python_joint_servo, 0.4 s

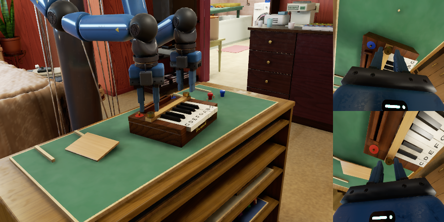R joints -30 42 50 0 -92 57, 589 82 112, 0 0 -100, 45 89 0, 32. L joints 7 10 101 0 -111 -57, 489 263 111, 0 0 -100, 77 63 0, 32. Torso joints 703. Base. Camera 1330 -205 423, -84 39 -38, 44 90 -5
right.servo_j([-0.531, 0.735, 0.865, -0.001, -1.600, 0.996])
right.gripper.move(0.032)
left.servo_j([0.117, 0.176, 1.757, 0.003, -1.929, -1.002])
left.gripper.move(0.032)
torso.move(0.703)
base.move(0.000, 0.000, 0.000)

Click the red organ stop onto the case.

right.servo_j([-0.427, 0.565, 1.180, -0.001, -1.743, 1.080])
right.gripper.move(0.075)
left.servo_j([0.266, 0.128, 1.832, 0.002, -1.954, -0.729])
left.gripper.move(0.038)
